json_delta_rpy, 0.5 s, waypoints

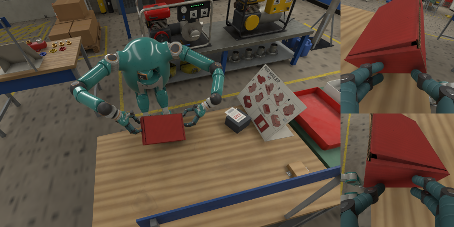R 579 -149 959, 2 57 -82, 99 -14 -8, 45, tips 0 -30 144, 12 33 146, -12 31 147. L 574 138 898, 3 -87 -50, -99 -10 13, 47, tips 0 33 146, 12 -32 146, -12 -32 147. Base. Camera 1319 -78 1812, -67 12 -73, 25 96 -8

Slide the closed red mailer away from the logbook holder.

{"right": {"position": {"x": 9.0, "y": 18.8, "z": 29.7}, "rotation": {"roll": -3.4, "pitch": 10.8, "yaw": -0.8}, "grip": 0.37, "thumb": {"thumb_x": 0.0, "thumb_y": -2.9, "thumb_z": 0.7}, "index": {"index_x": 0.0, "index_y": -1.8, "index_z": 0.0}, "middle": {"middle_x": 0.0, "middle_y": -0.1, "middle_z": 0.1}}, "left": {"position": {"x": 2.4, "y": 3.3, "z": 12.2}, "rotation": {"roll": -4.6, "pitch": 10.7, "yaw": -0.4}, "grip": 0.39, "thumb": {"thumb_x": 0.0, "thumb_y": 1.2, "thumb_z": 0.5}, "index": {"index_x": 0.0, "index_y": -0.1, "index_z": -0.1}, "middle": {"middle_x": 0.0, "middle_y": 0.0, "middle_z": -0.1}}}
